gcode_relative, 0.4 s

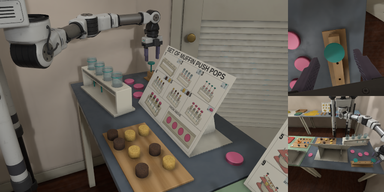R 859 290 128, 0 0 -100, 99 11 0, 64. Base. Camera 187 -840 550, 43 78 -45, 88 -48 0

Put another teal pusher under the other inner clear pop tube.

G91 G1 X-2.8 Y3.2 Z-16.7
